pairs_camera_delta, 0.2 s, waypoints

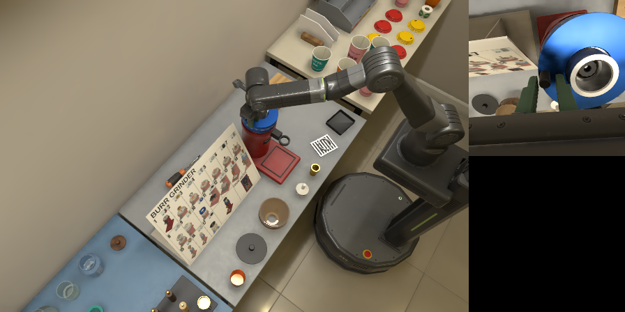R 70 -129 1377, -1 48 88, 63 -68 38, 24. Base. Camera 1450, 3 -47 -88

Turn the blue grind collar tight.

position x=+8 y=+7 z=-3 | base forward=+0 left=+0 turn_left=+0.0
